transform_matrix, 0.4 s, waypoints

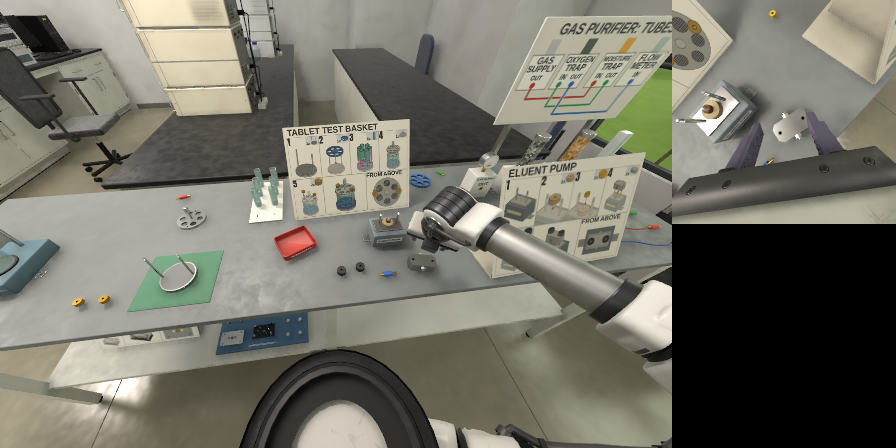R 631 -228 109, 44 -22 -87, -45 -89 0, 61. Base. Camera 250 2 558, 70 2 -72, 3 -100 0
matrix: 0.779 -0.450 0.436 0.631 -0.393 -0.893 -0.219 -0.228 0.488 -0.001 -0.873 0.109; gripper: 0.061
base: 0.000 0.000 0.000

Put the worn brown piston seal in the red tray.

matrix: 0.358 -0.911 0.204 0.701 -0.797 -0.412 -0.442 -0.172 0.487 -0.004 -0.873 0.148; gripper: 0.039
